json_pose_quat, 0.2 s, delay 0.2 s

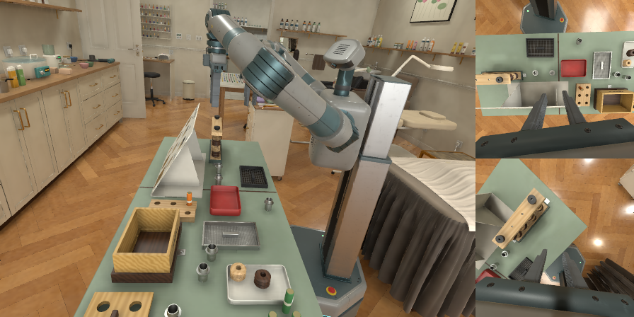R 448 -142 272, -1 0 -100, -66 -75 1, 40. L 526 265 353, 0 0 -100, -37 93 0, 40. Base. Camera 276 1200 580, 14 -90 -42, -98 -19 9
{"right": {"position": [0.448, -0.142, 0.272], "rotation": [0.002, 0.936, -0.351, -0.005], "gripper": 0.040}, "left": {"position": [0.526, 0.265, 0.353], "rotation": [0.001, -0.191, 0.982, -0.001], "gripper": 0.040}, "base": [0.000, 0.000, 0.000]}

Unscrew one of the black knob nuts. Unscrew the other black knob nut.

{"right": {"position": [0.487, -0.146, 0.260], "rotation": [0.001, 0.653, -0.757, 0.001]}, "left": {"position": [0.528, 0.251, 0.346], "rotation": [0.001, -0.156, 0.988, -0.001]}}
